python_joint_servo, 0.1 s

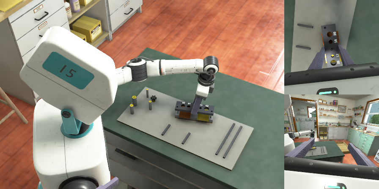R joints -4 52 112 142 -41 94 23, 192 -297 466, 84 54 -7, 53 -84 -8, 128. L joints 76 31 -66 49 -112 106 171, 567 345 74, -18 8 -98, 41 91 0, 50. Torso joints 347. Base. Camera 161 -837 1363, 10 71 -70, 98 -19 -5
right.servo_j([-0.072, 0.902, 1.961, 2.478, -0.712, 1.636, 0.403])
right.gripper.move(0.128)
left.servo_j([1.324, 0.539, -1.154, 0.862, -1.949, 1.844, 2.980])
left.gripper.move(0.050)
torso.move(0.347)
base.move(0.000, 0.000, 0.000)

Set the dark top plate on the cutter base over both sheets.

right.servo_j([-0.071, 0.901, 1.964, 2.476, -0.710, 1.638, 0.403])
left.servo_j([1.327, 0.522, -1.161, 0.836, -1.955, 1.846, 2.972])
left.gripper.move(0.041)
